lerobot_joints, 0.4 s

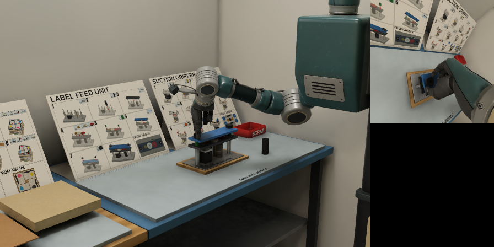R joints 43 11 -56 97 4 -114 87, 545 -7 135, 0 0 -100, 76 -65 0, 18, tips 16 23 125, 15 70 125, 7 43 74, -10 40 66, -22 39 60. Torso joints 769. Base. Camera -529 1175 597, 67 -70 -26, -72 -69 0
{"j1.pos": 43.3, "j2.pos": 10.9, "j3.pos": -55.7, "j4.pos": 96.6, "j5.pos": 3.6, "j6.pos": -113.9, "j7.pos": 87.4, "grip.pos": 19, "thumb_x.pos": 15.5, "thumb_y.pos": 23.4, "thumb_z.pos": 124.6, "index_x.pos": 15.1, "index_y.pos": 70.5, "index_z.pos": 125.4, "middle_x.pos": 6.5, "middle_y.pos": 43.3, "middle_z.pos": 74.0, "ring_x.pos": -9.8, "ring_y.pos": 40.4, "ring_z.pos": 66.3, "little_x.pos": -21.7, "little_y.pos": 38.7, "little_z.pos": 59.8, "t1.pos": 768.6, "forward.pos": 0.0, "left.pos": 0.0, "turn_left.pos": 0.0}

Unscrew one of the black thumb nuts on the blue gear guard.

{"j1.pos": 43.2, "j2.pos": 11.5, "j3.pos": -56.0, "j4.pos": 97.3, "j5.pos": 3.7, "j6.pos": -113.2, "j7.pos": 86.7, "grip.pos": 10, "thumb_x.pos": 15.5, "thumb_y.pos": 29.4, "thumb_z.pos": 124.6, "index_x.pos": 15.2, "index_y.pos": 64.4, "index_z.pos": 125.5, "middle_x.pos": 5.7, "middle_y.pos": 43.4, "middle_z.pos": 73.9, "ring_x.pos": -9.7, "ring_y.pos": 39.9, "ring_z.pos": 65.6, "little_x.pos": -21.5, "little_y.pos": 38.6, "little_z.pos": 59.7, "t1.pos": 768.6, "forward.pos": -0.1, "left.pos": 0.0, "turn_left.pos": 0.0}
